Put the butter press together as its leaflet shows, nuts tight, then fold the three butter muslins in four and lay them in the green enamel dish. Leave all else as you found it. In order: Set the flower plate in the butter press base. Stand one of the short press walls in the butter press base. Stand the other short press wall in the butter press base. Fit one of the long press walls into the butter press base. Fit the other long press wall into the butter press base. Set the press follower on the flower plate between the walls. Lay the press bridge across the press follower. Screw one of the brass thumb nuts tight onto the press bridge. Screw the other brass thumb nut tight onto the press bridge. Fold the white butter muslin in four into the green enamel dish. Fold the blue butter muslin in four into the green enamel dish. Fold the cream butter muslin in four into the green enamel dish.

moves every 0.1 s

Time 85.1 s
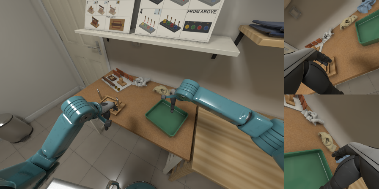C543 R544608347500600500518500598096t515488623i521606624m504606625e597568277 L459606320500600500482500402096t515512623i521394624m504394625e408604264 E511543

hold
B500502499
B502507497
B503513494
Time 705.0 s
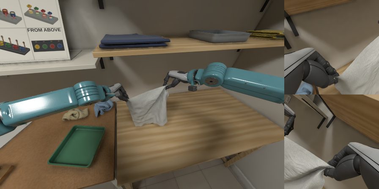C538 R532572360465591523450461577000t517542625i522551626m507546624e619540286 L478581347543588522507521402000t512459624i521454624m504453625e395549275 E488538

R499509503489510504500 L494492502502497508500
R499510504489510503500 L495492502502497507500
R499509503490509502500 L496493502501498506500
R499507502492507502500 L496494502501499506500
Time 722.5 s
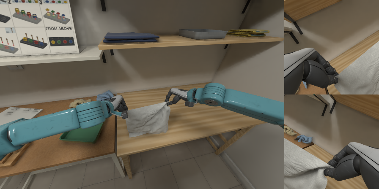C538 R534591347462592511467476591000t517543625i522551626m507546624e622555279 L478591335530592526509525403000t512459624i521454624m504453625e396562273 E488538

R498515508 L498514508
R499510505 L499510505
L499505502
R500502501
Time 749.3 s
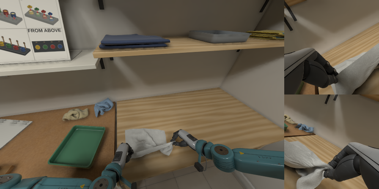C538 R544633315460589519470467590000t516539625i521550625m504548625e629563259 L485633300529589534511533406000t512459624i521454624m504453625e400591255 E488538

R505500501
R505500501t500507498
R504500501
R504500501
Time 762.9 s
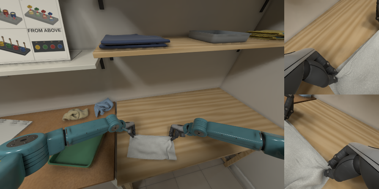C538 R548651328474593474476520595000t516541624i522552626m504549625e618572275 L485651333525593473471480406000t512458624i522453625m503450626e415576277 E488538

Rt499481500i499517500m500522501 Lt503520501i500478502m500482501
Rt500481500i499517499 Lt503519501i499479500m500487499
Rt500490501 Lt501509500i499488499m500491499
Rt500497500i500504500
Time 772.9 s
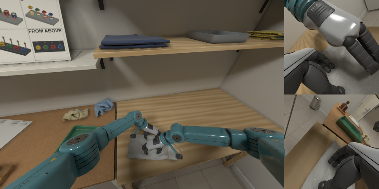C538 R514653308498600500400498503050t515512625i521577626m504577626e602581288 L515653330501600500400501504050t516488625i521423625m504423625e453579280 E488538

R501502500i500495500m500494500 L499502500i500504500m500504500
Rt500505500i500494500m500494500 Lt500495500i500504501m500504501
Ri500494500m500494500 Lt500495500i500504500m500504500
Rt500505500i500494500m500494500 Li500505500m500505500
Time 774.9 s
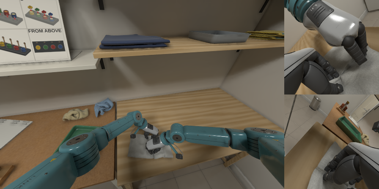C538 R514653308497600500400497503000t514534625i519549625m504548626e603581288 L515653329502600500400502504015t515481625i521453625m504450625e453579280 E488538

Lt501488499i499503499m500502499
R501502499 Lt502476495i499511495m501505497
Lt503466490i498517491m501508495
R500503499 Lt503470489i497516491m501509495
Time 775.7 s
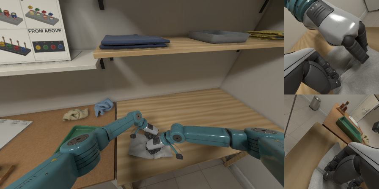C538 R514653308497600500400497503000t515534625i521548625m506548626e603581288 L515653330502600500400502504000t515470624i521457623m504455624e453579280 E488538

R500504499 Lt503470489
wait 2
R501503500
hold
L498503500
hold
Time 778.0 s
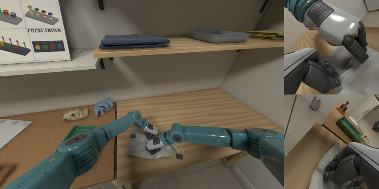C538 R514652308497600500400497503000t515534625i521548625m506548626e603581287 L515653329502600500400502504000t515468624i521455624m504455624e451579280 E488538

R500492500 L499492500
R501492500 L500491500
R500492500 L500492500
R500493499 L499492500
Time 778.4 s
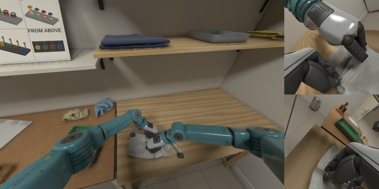C538 R514649308497600500400497503000t515534625i521548625m506548626e604579288 L514649329502600500400502504000t515468624i521455624m505457624e448578281 E488538

R500493499 L499492500
R501493500500500499500 L499492500
R500494500 L500494500
R500496500 L500495500
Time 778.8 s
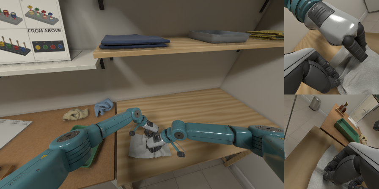C538 R514646308498600500400498503000t515534625i521548625m506548626e604578288 L514646329502600500400502504000t515468624i521455624m505457624e446577282 E488538

R500498500
R500499500
hold
hold
R500498500 L501498500
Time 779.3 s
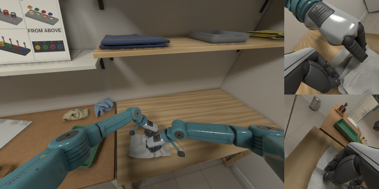C538 R514645308498600500400498503000t515534625i521548625m506548626e605578288 L514645329502600500400502504000t515468624i521455624m505457624e445577282 E488538

R500496500 L501496500
R500493500 L500493500
R500491500500501500500 L500491500
R500490500 L500490501
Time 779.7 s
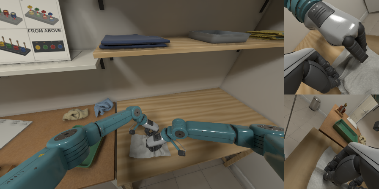C538 R514643308498600500400498504000t515534625i521548625m506548626e605577288 L515642329502600500400502504000t515468624i521455624m505457624e444576282 E488538

R500490500 L500490501500499500500
R500490500 L500490500
R500490500 L500490500
R500490500500500501500 L501490500
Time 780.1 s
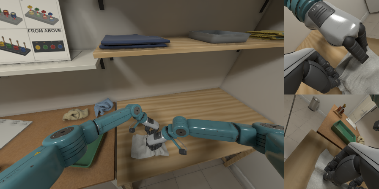C538 R514638308498600500400498504000t515534625i521548625m506548626e606575288 L515638329502600500400502503000t515467624i521455624m505457624e442574283 E488538

R500490500 L500491500
R500492500 L500492500
R500494500 L500494500
hold
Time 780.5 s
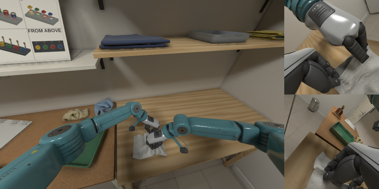C538 R514635308497600500400497504000t515534625i521548625m506548626e607574289 L515635329502600500400502503000t515467624i521455624m505457624e441573284 E488538

hold
R500500500
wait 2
R500497500 L500498500
R500494500 L500494500
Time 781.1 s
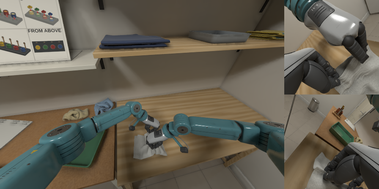C538 R514634308497600500400497504000t515534625i521548625m506548626e607574289 L515634329502600500400502503000t515467624i521455624m505457624e440573284 E488538

R500491500 L500490500
R500488500 L500488500e494491504
R500486500 L500486500
R500485500 L499485501
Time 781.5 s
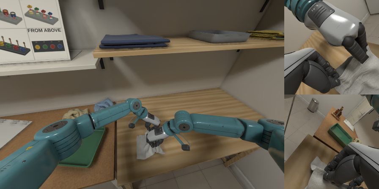C538 R514628308497600500400497504000t515534625i521548625m506548626e608572289 L515628329502600500400502503000t515467624i521455624m505457624e438569286 E488538

R500484500 L500484500
R500484500 L500484500
R500485499 L500485500
R500485500 L500485500
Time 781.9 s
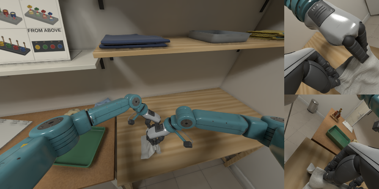C538 R514621307497600500400497504000t515534625i521548625m506548626e608569290 L515622329502600500400502503000t515467624i521455624m505457624e437566287 E488538

R500485500 L500485500500501499500
R500485500 L500485500
R500485500500499499500 L500486500500500500500
R500486500 L500486500
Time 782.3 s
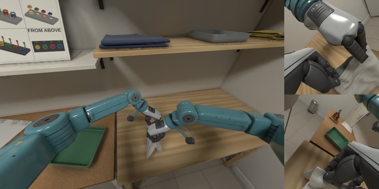C538 R514615308498600500400498503000t515534625i521548625m506548626e609567291 L515615329503600500400503503000t515467624i521455624m505457624e435564287 E488538

R500489500500500500500 L500489500
R500493500 L500492500
R500497500
hold
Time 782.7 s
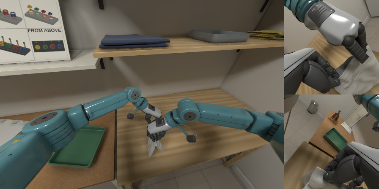C538 R514612308498600500400498503000t515534625i521548625m506548626e609566291 L515612329503600500400503503000t515467624i521455624m505457624e435562288 E488538

hold
hold
hold
hold
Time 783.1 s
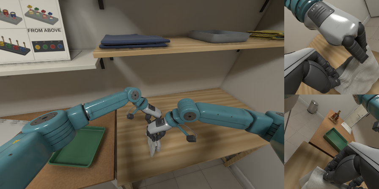C538 R514612308498600500400498503000t515534625i521548625m506548626e609566291 L515612329503600500400503503000t515467624i521455624m505457624e435562288 E488538

hold
hold
hold
hold
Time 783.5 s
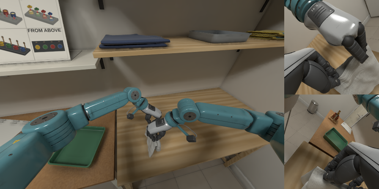C538 R514612308498600500400498503000t515534625i521548625m506548626e609566291 L515613329503600500400503503000t515467624i521455624m505457624e435562288 E488538

hold
hold
hold
hold
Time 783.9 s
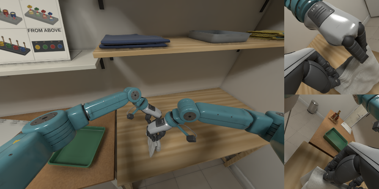C538 R514612308498600500400498503000t515534625i521548625m506548626e609566291 L515613329503600500400503503000t515467624i521455624m505457624e435562288 E488538

hold
hold
R498498503 L498498503
R496496506 L496496506500501500500
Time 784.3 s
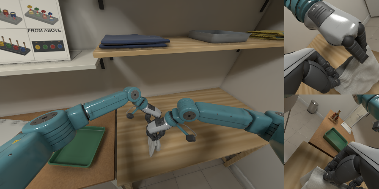C538 R513612308498600500400498503000t515534625i521548625m506548626e608566292 L514612330503600500400503504000t515467624i521455624m505457624e435562288 E488538

R493494509500501499500 L495494510
R492493512500502499500 L494493512500501501500e505487503
R492492514500502499500 L493492513500502501500e506483504
R492492513 L493492513501502501500
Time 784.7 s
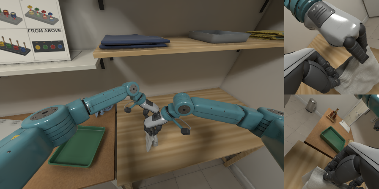C538 R510609314499600500400499506000t515534625i521548625m506548626e604566295 L511609335502600500400502506000t515467624i521455624m505457624e437557289 E488538

R491492513500501499500 L493493513500501501500
R492492513500502499500 L493492513500501501500
R493493511 L494493511500501501500
R495496507 L496495508
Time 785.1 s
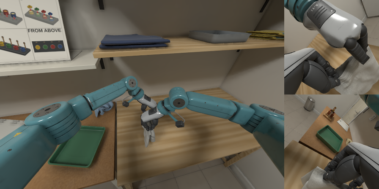C538 R507606318500600500400500507000t515534625i521548625m506548626e600565299 L509606340500600500400500508000t515467624i521455624m505457624e440555290 E488538

R498498504
hold
L500500500
R500500500500501500500
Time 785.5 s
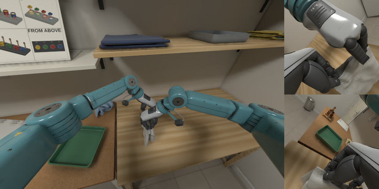C538 R507606319500600500400500508000t515534625i521548625m506548626e599565300 L508606340500600500400500508000t515467624i521455624m505457624e441554290 E488538

hold
hold
hold
L500500500500501500500 B500503500
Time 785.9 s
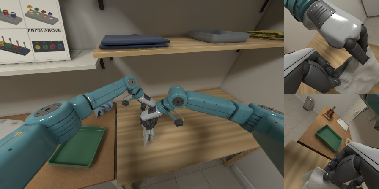C538 R507606319500600500400500508000t515534625i521548625m506548626e599565300 L508606340500600500400500508000t515467624i521455624m505457624e441554290 E488538

B500512500
B500525500
B500537500
B500548500
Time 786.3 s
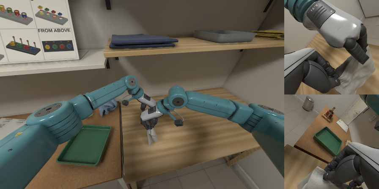C538 R507606319500600500400500508000t515534625i521548625m506548626e602565300 L508606340500600500400500508000t515467624i521455624m505457624e444554290 E488538

B500555500
B500560500
B500562500
B500561500
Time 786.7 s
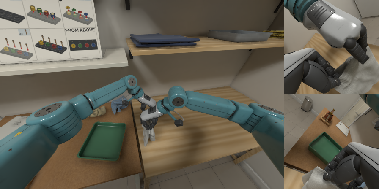C538 R507606319500600500400500508000t515534625i521548625m506548626e603565300 L508606341500600500400500508000t515467624i521455624m505457624e445554291 E488538

B500557500
B500550499
R501500500 B500541499
B500530500
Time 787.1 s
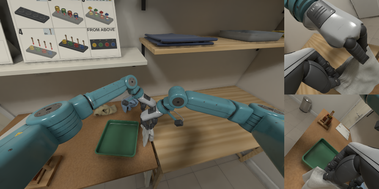C538 R507606319500600500400500508000t515534625i521548625m506548626e602565300 L509606341501600500400501508000t515467624i521455624m505457624e444554290 E488538

B500518500
hold
hold
B500500500
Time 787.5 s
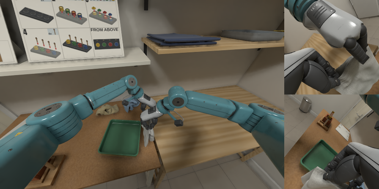C538 R507606319500600500400500508000t515534625i521548625m506548626e599565300 L508606340500600500400500508000t515467624i521455624m505457624e441554290 E488538

hold
hold
hold
hold
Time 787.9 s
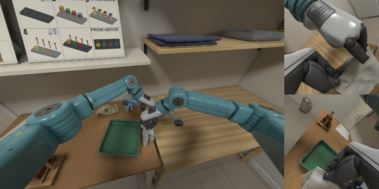C538 R507606319500600500400500508000t515534625i521548625m506548626e599565300 L508606340500600500400500508000t515467624i521455624m505457624e441554290 E488538

hold
hold
hold
hold
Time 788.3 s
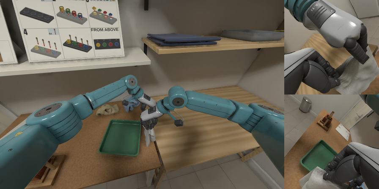C538 R507606319500600500400500508000t515534625i521548625m506548626e599565300 L508606340500600500400500508000t515467624i521455624m505457624e441554290 E488538

hold
hold
hold
hold
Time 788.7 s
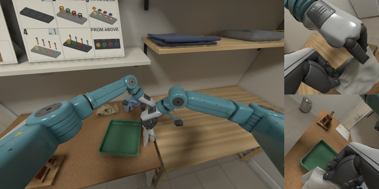C538 R507606319500600500400500508000t515534625i521548625m506548626e599565300 L508606340500600500400500508000t515467624i521455624m505457624e441554290 E488538

hold
hold
hold
hold
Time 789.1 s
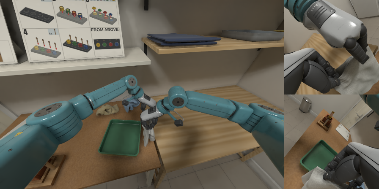C538 R507606319500600500400500508000t515534625i521548625m506548626e599565300 L508606340500600500400500508000t515467624i521455624m505457624e441554290 E488538

hold
hold
hold
hold
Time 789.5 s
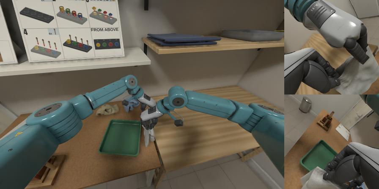C538 R507606319500600500400500508000t515534625i521548625m506548626e599565300 L508606340500600500400500508000t515467624i521455624m505457624e441554290 E488538

hold
hold
hold
hold
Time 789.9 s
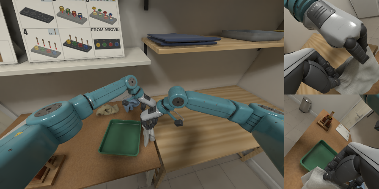C538 R507606319500600500400500508000t515534625i521548625m506548626e599565300 L508606340500600500400500508000t515467624i521455624m505457624e441554290 E488538

hold
hold
hold
hold
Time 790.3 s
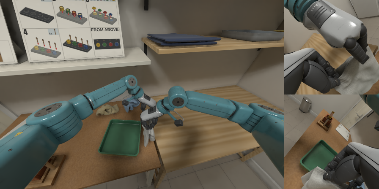C538 R507606319500600500400500508000t515534625i521548625m506548626e599565300 L508606340500600500400500508000t515467624i521455624m505457624e441554290 E488538

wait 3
R500499500 L500499500
Re500503502 Le497503502
Re500506504 Le494505504
Re500508505 Le493507505
